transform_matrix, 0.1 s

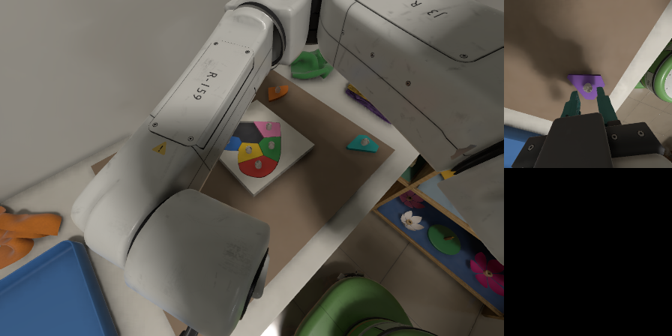R 523 166 65, 1 -1 -100, -82 -58 0, 32. Base. Head -40 60. Camera 493 152 436, 38 -32 -87, -64 -77 0
matrix: 0.577 -0.817 0.005 0.523 -0.817 -0.577 -0.005 0.166 0.007 -0.001 -1.000 0.065; gripper: 0.032
base: 0.000 0.000 0.000
head: -0.696 1.046

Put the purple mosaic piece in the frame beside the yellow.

matrix: 0.578 -0.816 0.004 0.524 -0.816 -0.578 -0.004 0.166 0.006 -0.001 -1.000 0.058
